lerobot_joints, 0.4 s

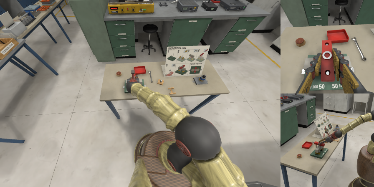R joints -39 -38 96 66 -72 25 -90, 589 312 903, 78 12 -62, 16 -99 1, 31. Torso joints 82. Base. Camera 43 201 1558, 51 5 -86, 10 -100 0
{"j1.pos": -39.1, "j2.pos": -38.5, "j3.pos": 96.3, "j4.pos": 66.2, "j5.pos": -72.4, "j6.pos": 24.6, "j7.pos": -90.3, "grip.pos": 24, "t1.pos": 82.4, "forward.pos": 0.0, "left.pos": 0.0, "turn_left.pos": 0.0}

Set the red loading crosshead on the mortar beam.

{"j1.pos": -39.1, "j2.pos": -37.8, "j3.pos": 96.5, "j4.pos": 66.5, "j5.pos": -75.3, "j6.pos": 24.3, "j7.pos": -87.1, "grip.pos": 16, "t1.pos": 82.5, "forward.pos": 0.0, "left.pos": 0.0, "turn_left.pos": 0.0}
